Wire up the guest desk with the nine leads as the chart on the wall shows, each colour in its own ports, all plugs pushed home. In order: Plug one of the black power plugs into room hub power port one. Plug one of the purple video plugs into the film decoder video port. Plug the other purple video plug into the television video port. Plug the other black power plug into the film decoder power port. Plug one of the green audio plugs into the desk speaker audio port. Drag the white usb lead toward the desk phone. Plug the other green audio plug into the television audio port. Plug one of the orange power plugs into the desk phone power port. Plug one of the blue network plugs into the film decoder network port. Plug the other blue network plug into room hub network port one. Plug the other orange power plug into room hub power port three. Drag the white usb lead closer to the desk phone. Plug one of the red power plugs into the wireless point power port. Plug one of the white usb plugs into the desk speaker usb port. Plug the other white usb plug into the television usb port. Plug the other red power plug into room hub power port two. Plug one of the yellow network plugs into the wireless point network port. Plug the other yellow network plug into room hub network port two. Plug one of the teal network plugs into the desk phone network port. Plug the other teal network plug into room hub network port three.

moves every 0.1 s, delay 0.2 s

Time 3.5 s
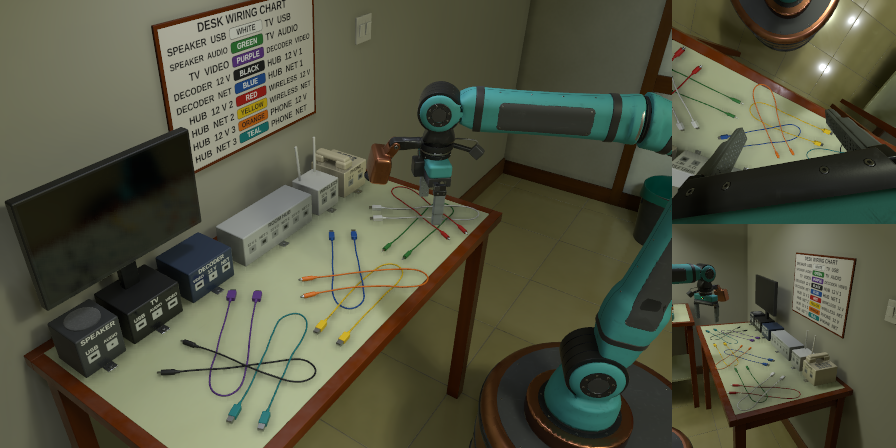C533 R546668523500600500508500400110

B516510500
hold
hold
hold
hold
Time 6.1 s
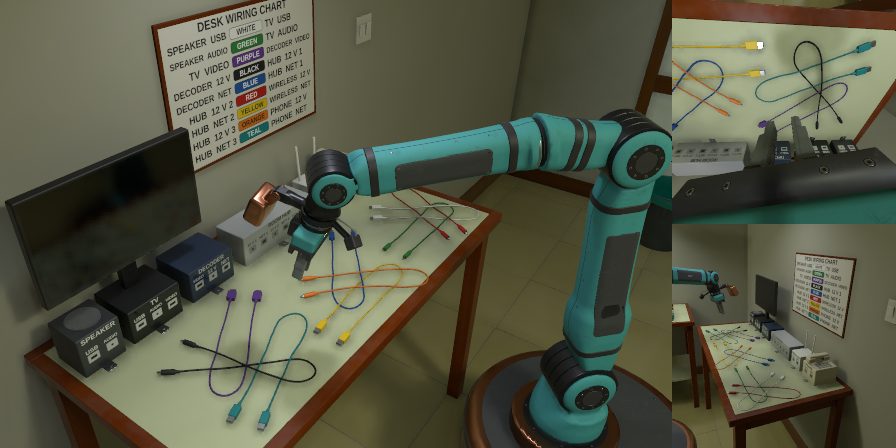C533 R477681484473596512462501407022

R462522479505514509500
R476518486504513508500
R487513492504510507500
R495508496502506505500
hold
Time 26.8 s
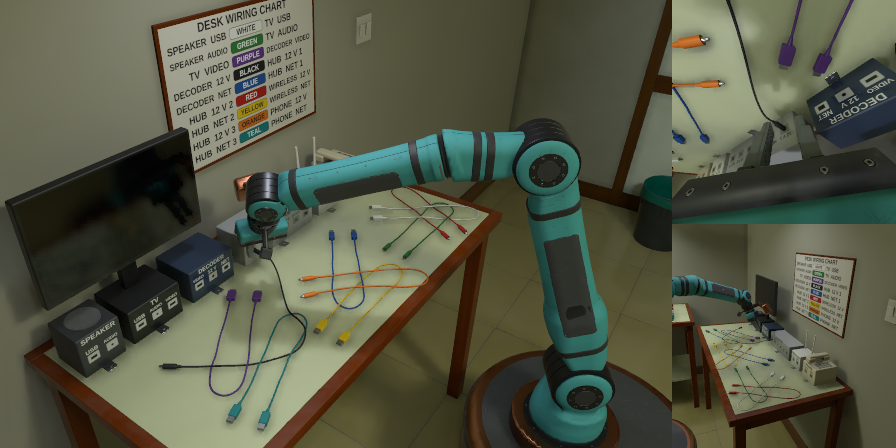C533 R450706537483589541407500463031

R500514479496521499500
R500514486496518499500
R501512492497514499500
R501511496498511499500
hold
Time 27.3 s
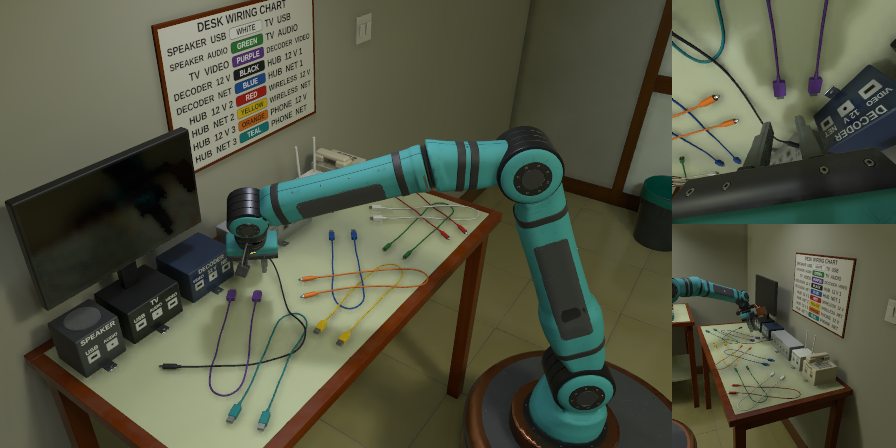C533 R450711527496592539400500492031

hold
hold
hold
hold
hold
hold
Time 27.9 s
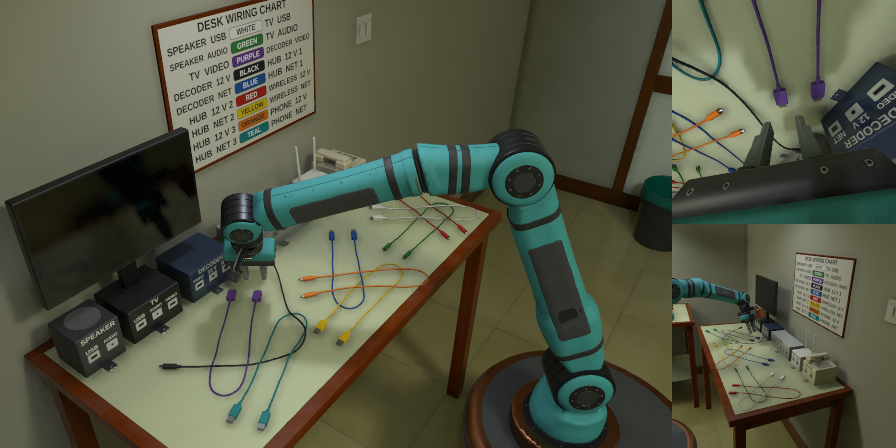C533 R450714526501593538400501501031

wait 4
R501503500504501500500
R501507499508501500500
R501514498513502500500
R501519498516502500500
R501524498516503500500
R501526498515502500500
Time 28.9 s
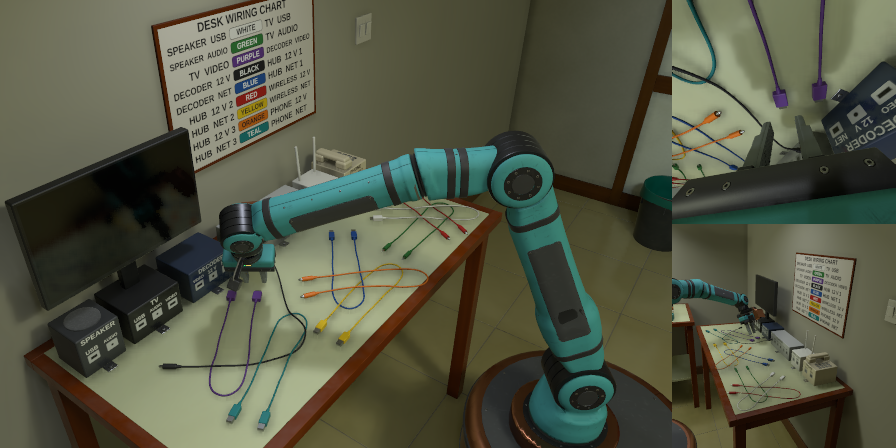C533 R450717525502589546400500503031

R502524499511502500500
R502519499
R501512499
R501506500501500500500
hold
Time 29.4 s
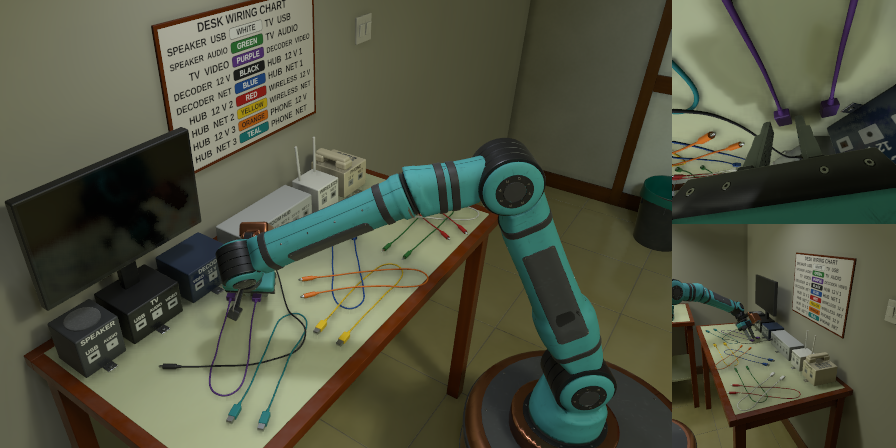C533 R450727525503580560400500506031

hold
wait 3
R501499499500500500469
hold
hold
hold
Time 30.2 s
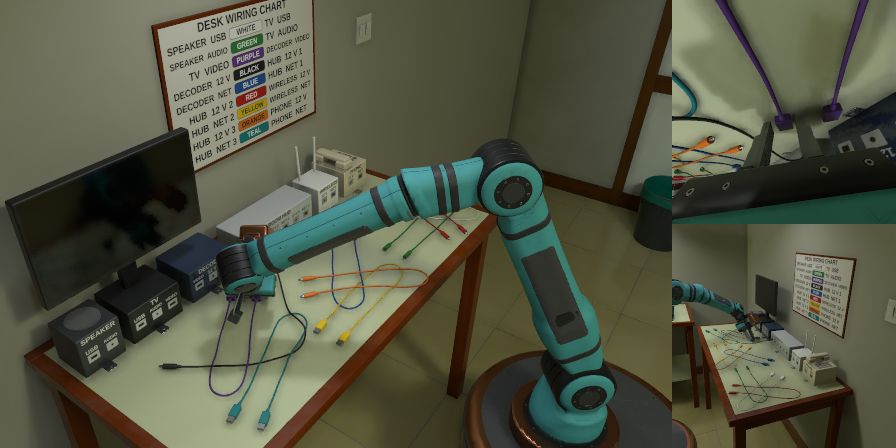C533 R450728525503580560400500505025

R500494500500498500500
R500485500500495500500
R499474499500491500500
R498464497500486500500
R496461493500482500500
R494463490500479501500
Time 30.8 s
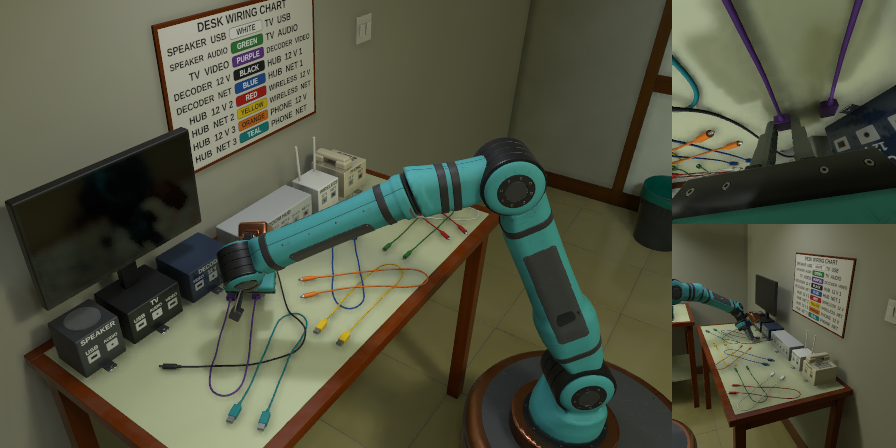C533 R450725525501580560400500501019

R491470487500477501500
R488477485500477501500
R486484482500476501500
R484491481500476501500
R482497482500476501500
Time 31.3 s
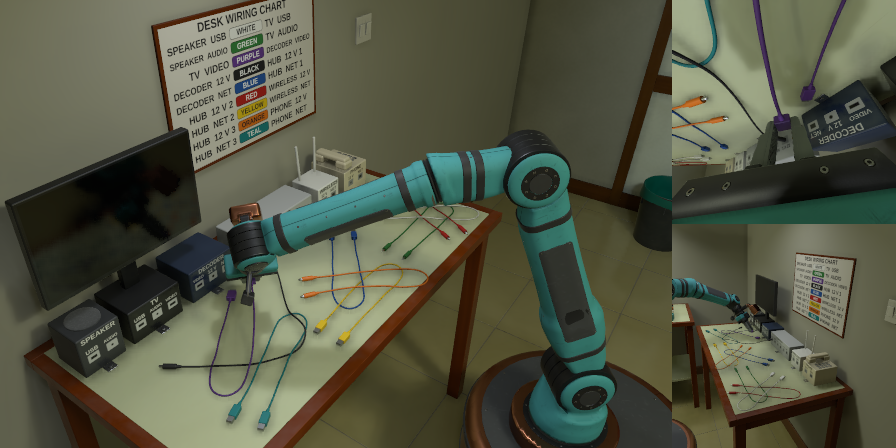C533 R447712521484580558404500473019

R479502485500476501500
R475506490500476501500
R471510497500476501500
R468514504500477501500
R466516510500479501500
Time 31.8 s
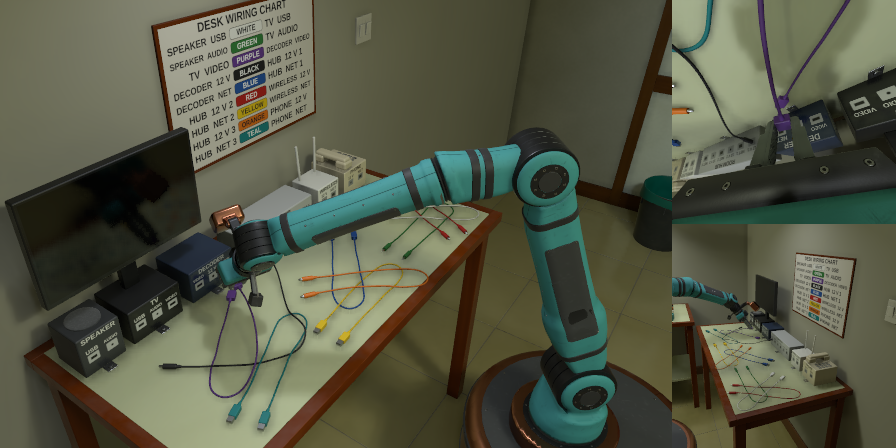C533 R439711514466579550418500443020

R468516514500482501500
R473514515500486501500
R481511513500490501500
R489506508
hold
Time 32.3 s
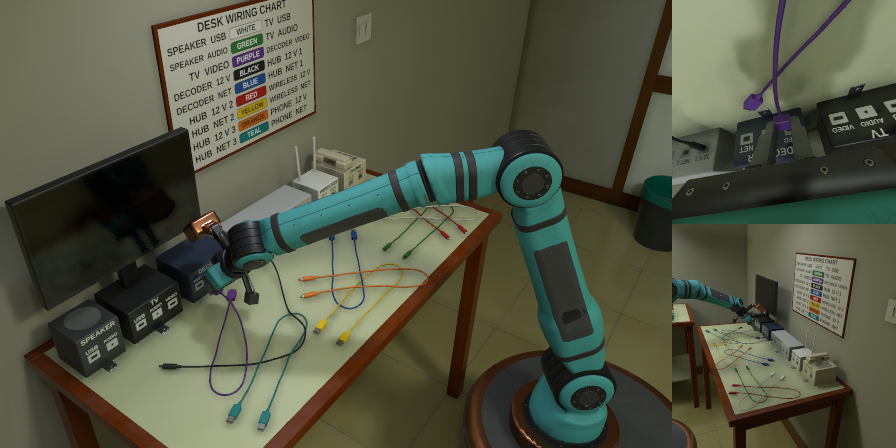C533 R426717518453579539437500423020

hold
hold
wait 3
R500498501
R498499502500500499500
R496499503
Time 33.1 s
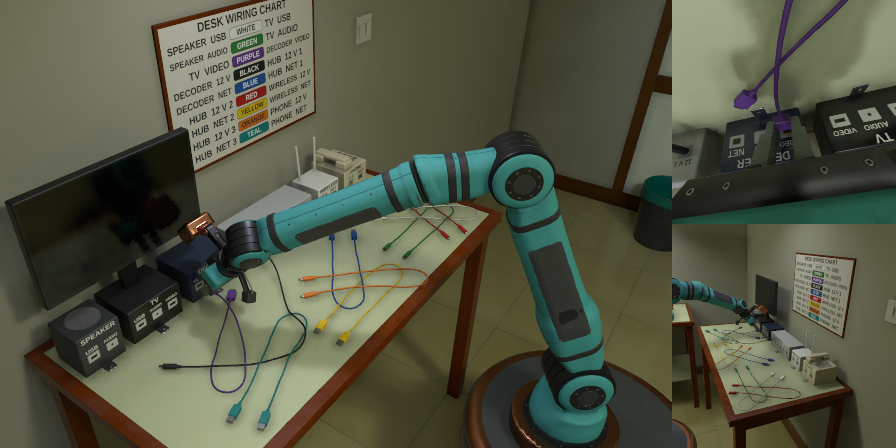C533 R423719520451579536440500420020

R495499503
R494499504
R494498504
R494498505
R495498505
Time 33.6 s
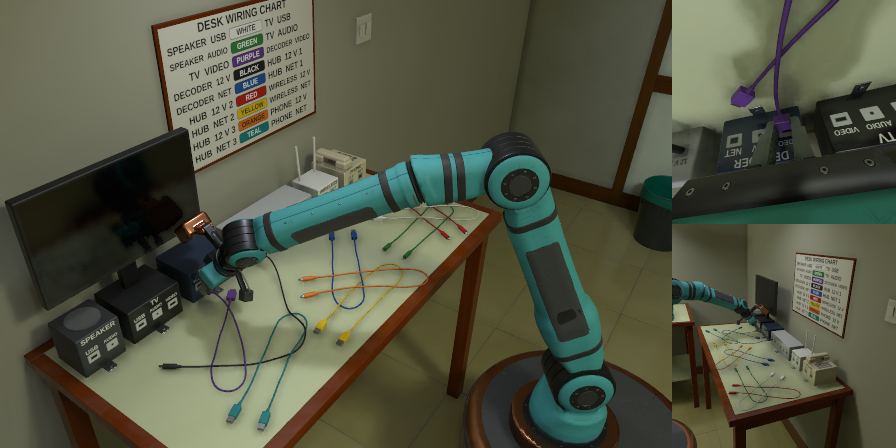C533 R421719521452580536440500420020

R494498505
R494499506
R493499506500500501500
R493499506
hold
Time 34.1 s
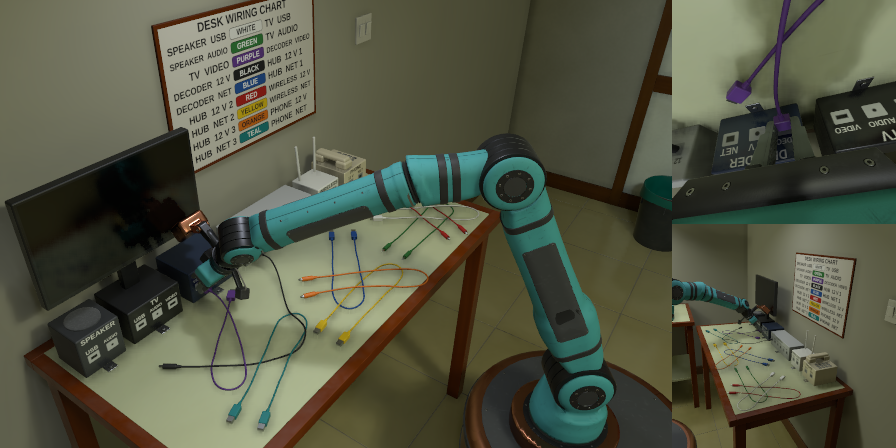C533 R420719522452580536440500420020

R497498503
R499498501
R501499500499500499500
hold
hold
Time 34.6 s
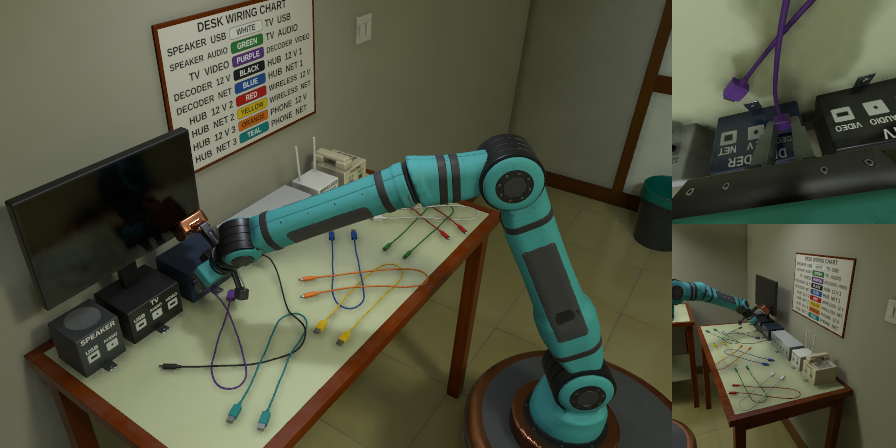C533 R419719522450579537440500420020

hold
hold
hold
hold
R499499502499500498500
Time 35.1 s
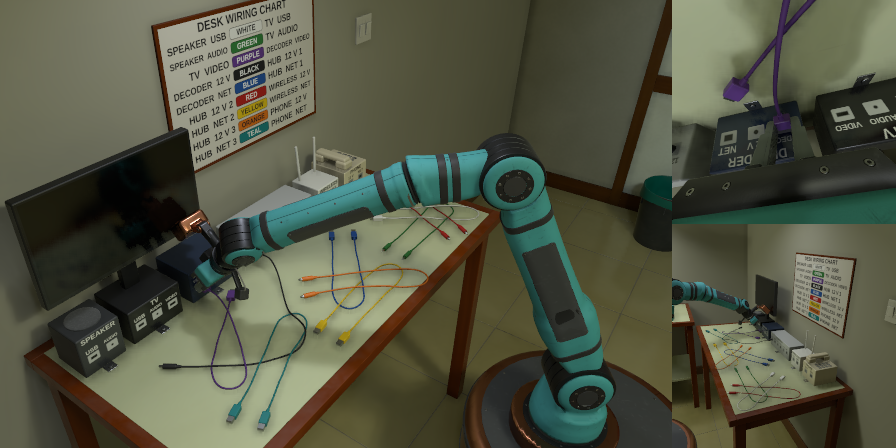C533 R419719523450579537440500420019

R498498504
R497498504
R501499500500500500500
R501499499
hold
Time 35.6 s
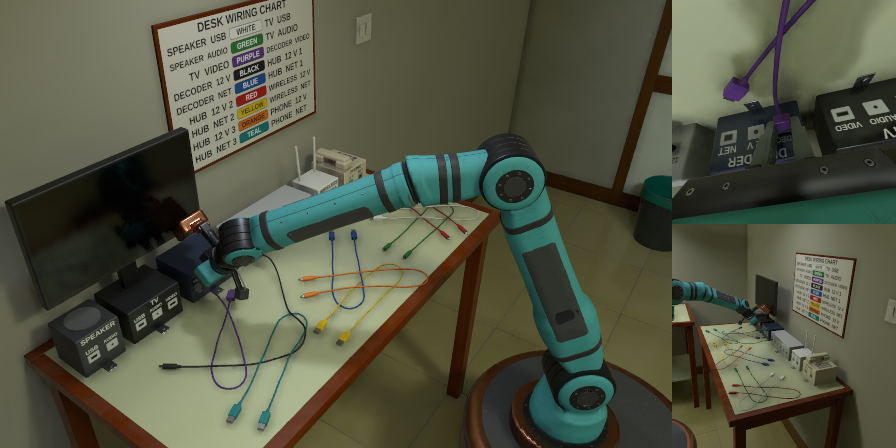C533 R419719523450578537440500420020

hold
hold
hold
R501499500
R499498501
R498498502
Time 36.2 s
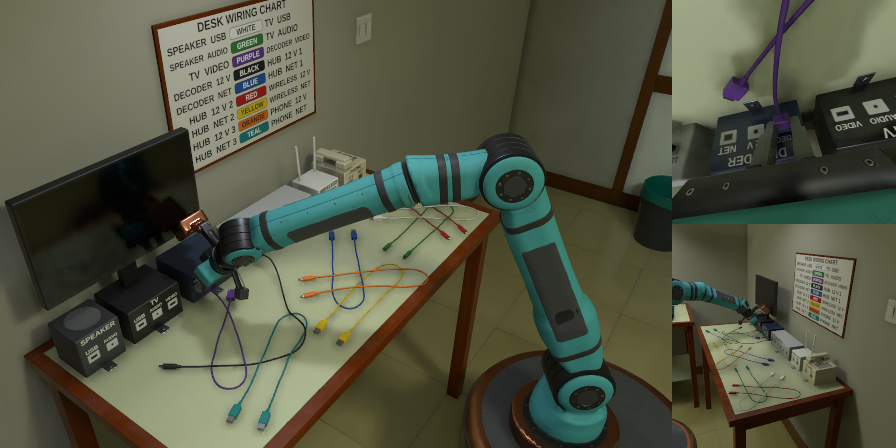C533 R419719523450578537440500420019

hold
hold
R501499500
R501498500
hold
hold
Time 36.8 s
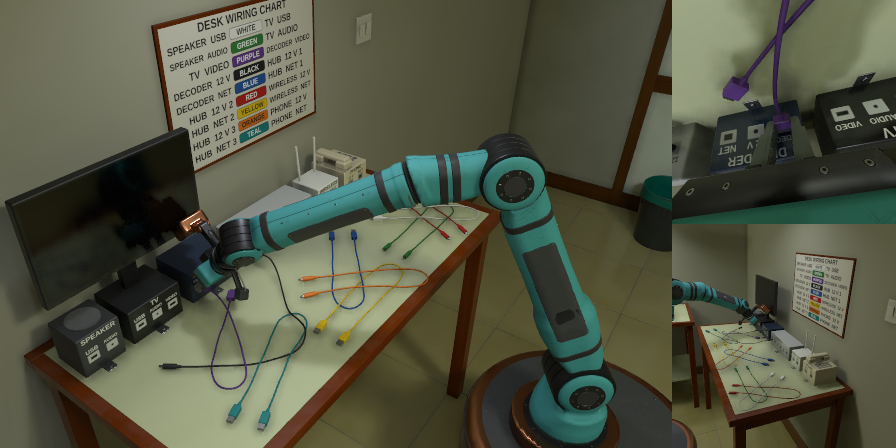C533 R419719523450578537440500420019

hold
hold
hold
R501498500500500500500
hold
hold
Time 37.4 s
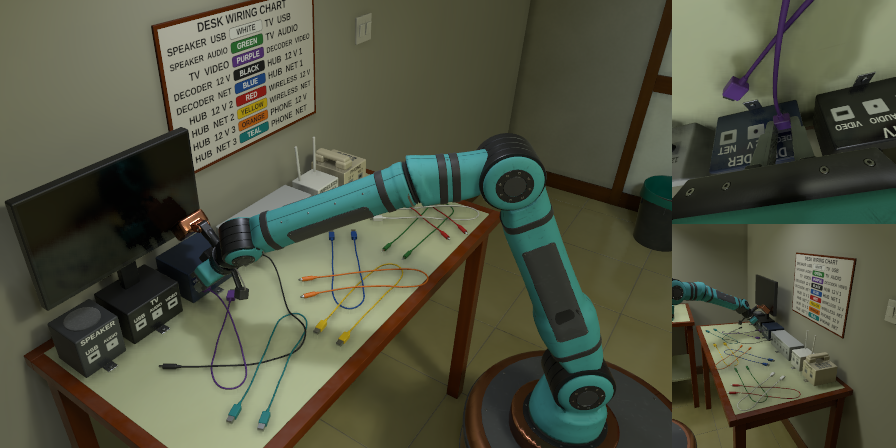C533 R419719523450578537440500420019

hold
R501498500500500500513
hold
hold
hold
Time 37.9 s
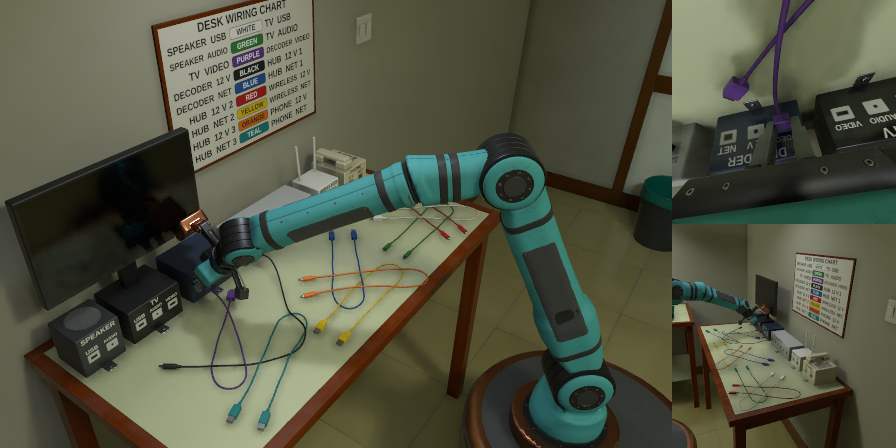C533 R419719523450578537441500420030

hold
R502500499
R503502498
R503502498
R502501498
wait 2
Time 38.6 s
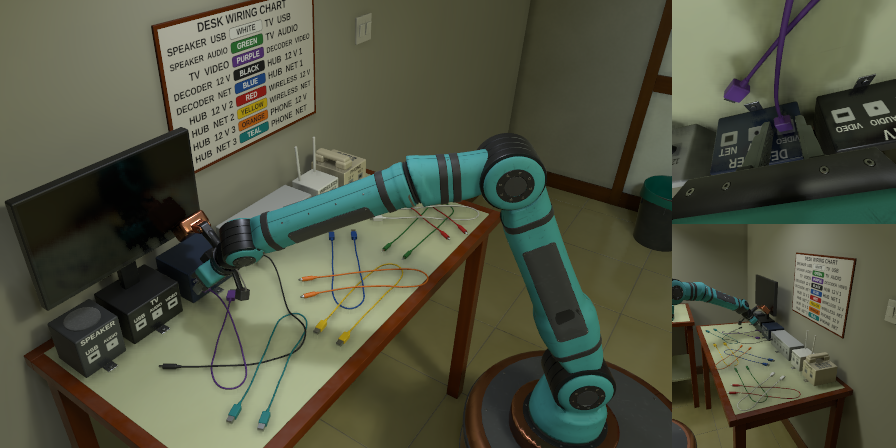C533 R419719522450578537441500420032

hold
R501499500499500499467
hold
R501498500500500500500
hold
hold
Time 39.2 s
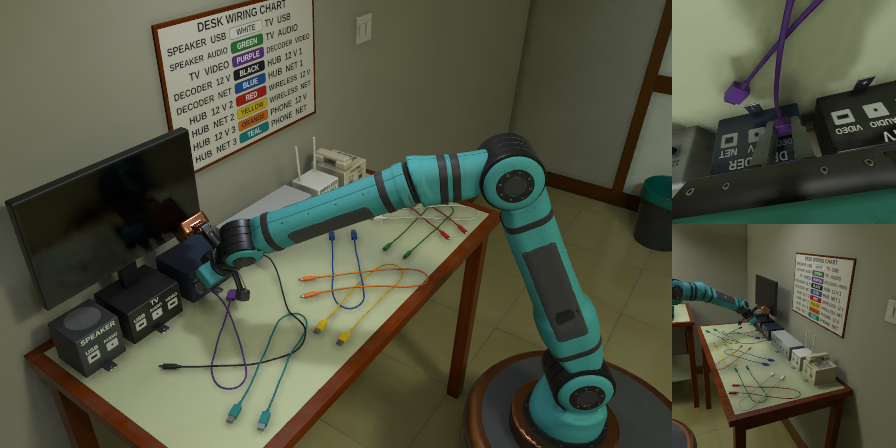C533 R419720522450579536441499420020

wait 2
R500498501
R498498502
R496499503
R496499504500500500500
R496499503
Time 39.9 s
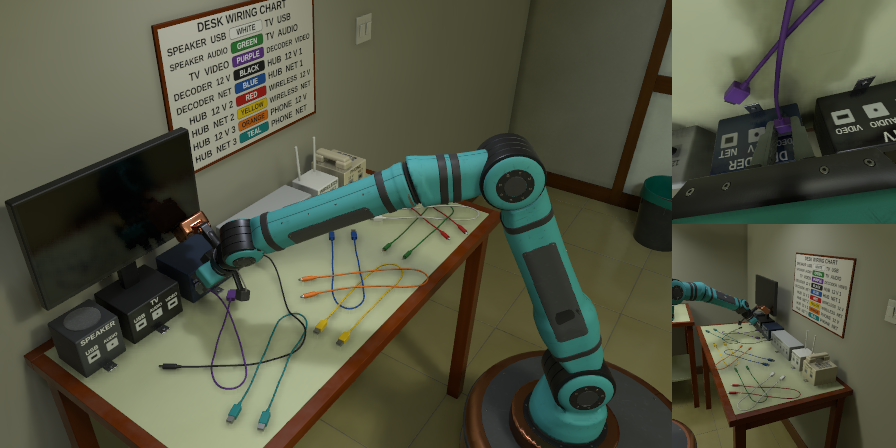C533 R419720522450579536441500420020

R498499502
R500499500
R501499500
hold
hold
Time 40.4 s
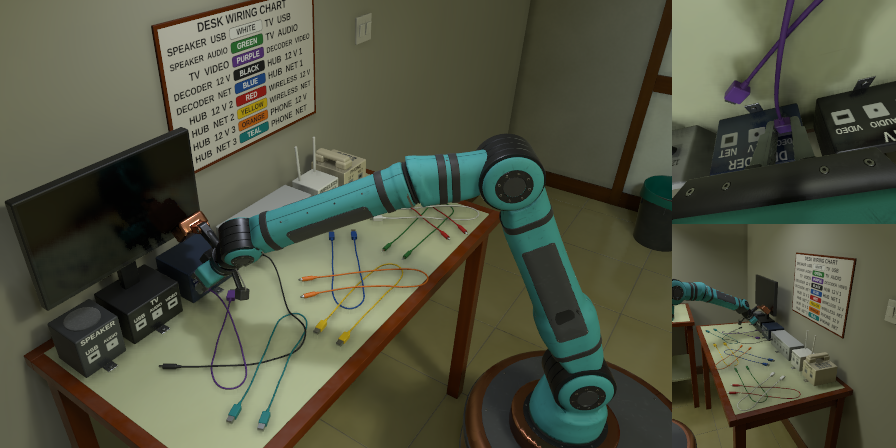C533 R419720522451579536441500420020

R501498500
hold
hold
hold
R501498500500500500512
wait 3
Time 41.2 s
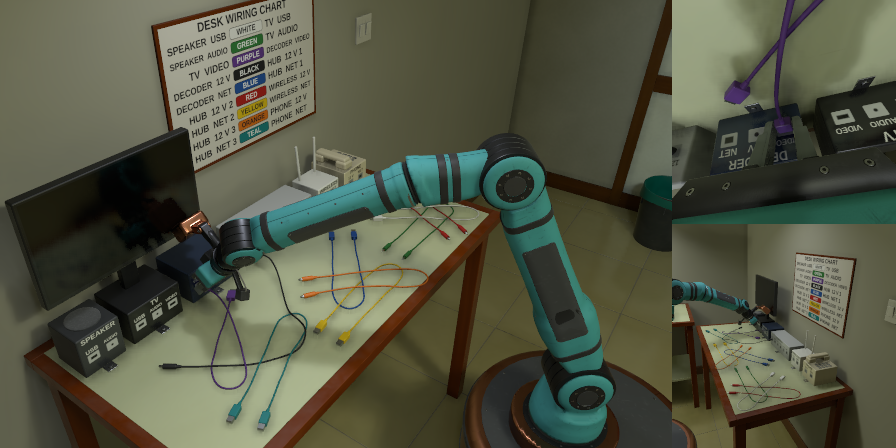C533 R419719522451579536441500420031

hold
R503494498500502500500
R505486497499506499500
R512475492498510498500
R520465487498514497500
R531463479497517497500
R543467473497518497500
